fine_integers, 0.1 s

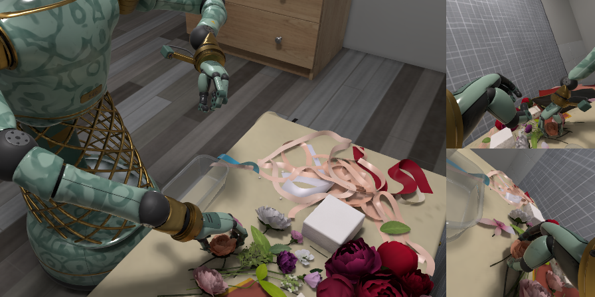R 504 -69 429, 5 11 -99, 64 76 12, 33, tips 13 17 104, 18 61 105, 3 64 105. L 405 43 631, 29 -68 -68, -78 24 -58, 7, tips 14 -26 91, 15 -53 91, 5 -36 62. Camera 762 -447 1069, -42 63 -65, 84 55 -1
50373,-6910,42872,10704,29348,1870,3321,1299,1680,10424,1820,6102,10473,349,6420,10549,40504,4333,63117,14262,-23922,12143,654,1431,-2573,9072,1481,-5339,9124,508,-3634,6201

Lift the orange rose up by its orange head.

50005,-7554,43750,11192,30307,3764,1877,1327,2936,10213,1774,5534,10373,328,5696,10392,40052,4365,63252,12890,-23633,13828,646,1427,-2590,9071,1471,-5352,9130,579,-3637,6219
